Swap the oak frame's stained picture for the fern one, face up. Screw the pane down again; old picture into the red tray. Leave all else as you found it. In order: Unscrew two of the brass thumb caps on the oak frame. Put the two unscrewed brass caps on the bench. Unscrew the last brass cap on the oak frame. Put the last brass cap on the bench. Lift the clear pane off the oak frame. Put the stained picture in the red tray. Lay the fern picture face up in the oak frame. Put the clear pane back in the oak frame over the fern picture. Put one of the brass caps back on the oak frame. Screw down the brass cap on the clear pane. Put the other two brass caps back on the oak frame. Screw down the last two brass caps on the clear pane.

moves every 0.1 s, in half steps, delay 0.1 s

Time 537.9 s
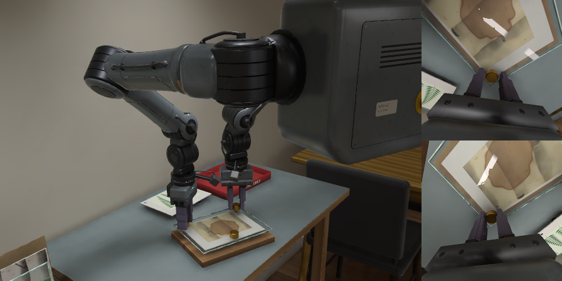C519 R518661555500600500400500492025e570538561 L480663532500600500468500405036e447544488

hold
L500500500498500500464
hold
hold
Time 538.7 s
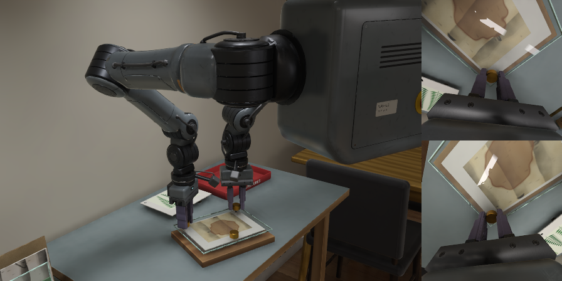C519 R518661555500600500400500492025e570538561 L480663532500600500463500407025e447544488

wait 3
L500500500502454500500
L500500500502406500500
L500500500500390500500
L498500500500390500500
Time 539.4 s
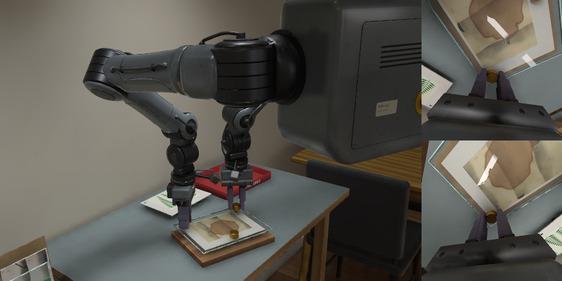C519 R518661555500600500400500492025e570538561 L480663532500600500496500400025e446546486

L498500500500388500500
L500500500500388500500e494522485
L500500500500390500500
L500500500500388500500
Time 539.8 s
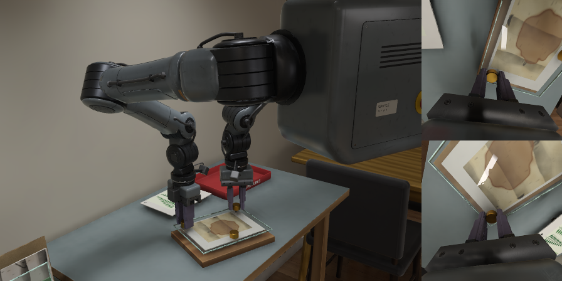C519 R518661555500600500400500492025e570538561 L480663532500600500571500430025e444552483

L500500500500386500500
L500500500500388500500
L500500500500390500500
L500500500500388500500e501518492
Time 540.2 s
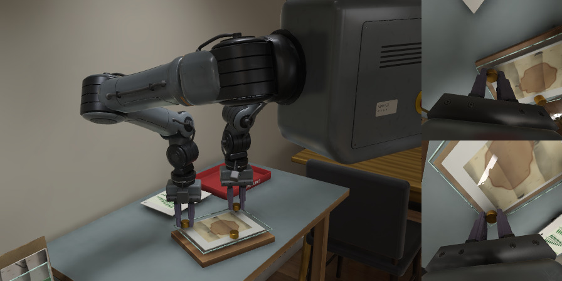C519 R518661555500600500400500492025e570538561 L480663532500600500600500506025e444558479

L500500500500388500500
L498500500500388500500
L500500500500388500500
L500500500500388500500
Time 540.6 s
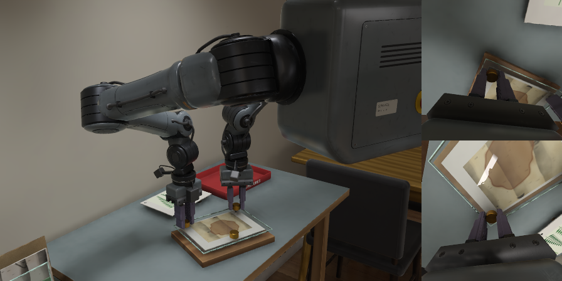C519 R518661555500600500400500492025e570538561 L480663532500600500563500578026e444563477

L500500500500388500500
L500500500500388500500e503516494
L500500500500388500500e500500500
L498500500500388500500
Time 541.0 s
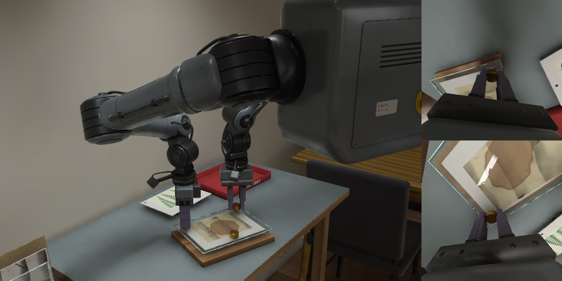C519 R518661555500600500400500492025e570538561 L480663532500600500484500599025e444567475

L500500500500388500500e500500500
L500500500500390500500e498494502
L500500500500388500500e500500500
L500500502500388500500e500500500
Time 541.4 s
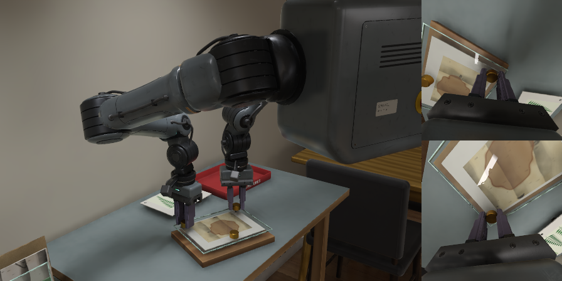C519 R518661555500600500400500492025e570538561 L480663532500600500416500555026e444567475

L500500502500388500500
L500500500500388500500e498498500
L500500498500388500500
L500498500500396500500e501508494
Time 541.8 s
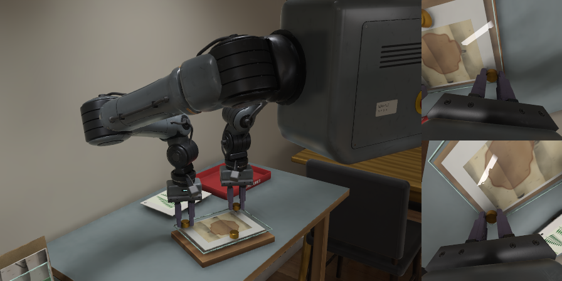C519 R518661555500600500400500492025e570538561 L480663532500600500403500474026e444567475

L500494500500434500500
L500490500
hold
L498494504502498500500
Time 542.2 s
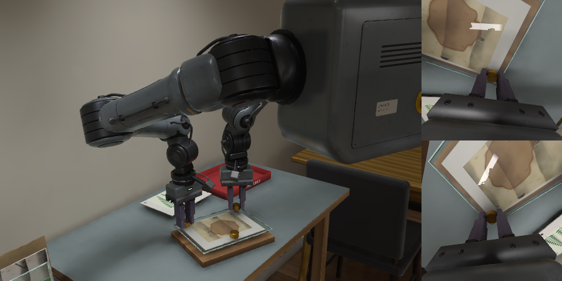C519 R518662555500600500400500492025e570538561 L480662532500600499427500431025e445568474

L498496502
hold
hold
R500494500 L500496500
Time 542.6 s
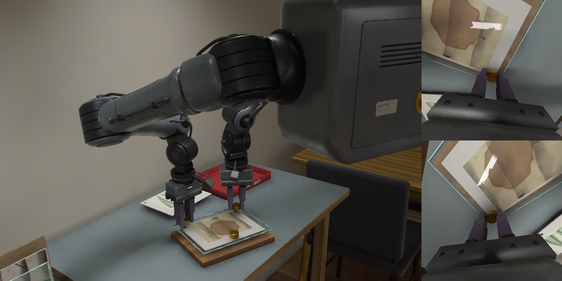C519 R518661555500600500400500492025e570538561 L480661532500600500428500431025e444568474

R498488502 L498488498
R495480509500506500500 L488476497
R490474515500512500500 L471470495e481466492
R481474530500520500500 L448476488e474458483
